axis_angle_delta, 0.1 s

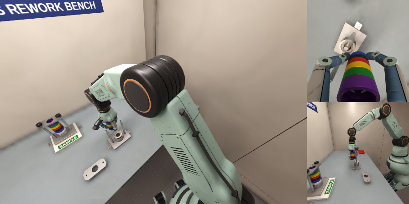R 479 237 957, 0 1 -100, 95 32 1, 43, tips 0 -30 146, 26 16 146, -25 15 146. Base. Camera 46 174 1515, 64 -31 -70, -43 -90 0

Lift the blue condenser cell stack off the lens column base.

position: 4.2 1.2 -1.6; rotation: -0.08 -0.99 -0.10 0.1; gripper: 2.9; thumb: 0.0 1.7 -0.6; index: -2.0 -1.2 -0.9; middle: 1.9 -1.2 -0.9
base: 0.0 0.0 0.0
